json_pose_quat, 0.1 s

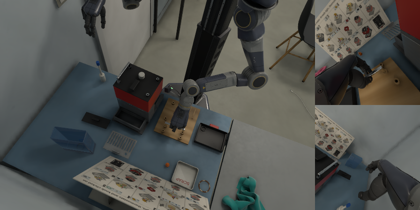R 461 -273 421, 24 9 -97, 91 33 26, 70, tips 15 4 124, 24 89 125, 7 89 125, -10 40 66, -21 39 59. L 431 200 71, 1 0 -100, -93 -36 0, 6, tips 15 -36 124, 23 -57 125, 6 -56 126, -10 -41 58, -21 -41 52. Base. Camera 825 400 1068, -37 -31 -88, -68 73 4
{"right": {"position": [0.461, -0.273, 0.421], "rotation": [0.075, 0.570, 0.811, 0.107], "gripper": 0.070, "thumb": [0.015, 0.004, 0.124], "index": [0.024, 0.089, 0.125], "middle": [0.007, 0.089, 0.125], "ring": [-0.010, 0.040, 0.066], "little": [-0.021, 0.039, 0.059]}, "left": {"position": [0.431, 0.200, 0.071], "rotation": [0.001, -0.824, 0.567, -0.002], "gripper": 0.006, "thumb": [0.015, -0.036, 0.124], "index": [0.023, -0.057, 0.125], "middle": [0.006, -0.056, 0.126], "ring": [-0.010, -0.041, 0.058], "little": [-0.021, -0.041, 0.052]}, "base": [0.000, 0.000, 0.000]}

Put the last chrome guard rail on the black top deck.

{"right": {"gripper": 0.071}, "left": {"position": [0.431, 0.199, 0.117], "rotation": [0.001, -0.824, 0.566, -0.002], "gripper": 0.000, "thumb": [0.017, -0.056, 0.116], "index": [0.022, -0.049, 0.122], "middle": [0.005, -0.045, 0.120], "ring": [-0.010, -0.042, 0.056]}}
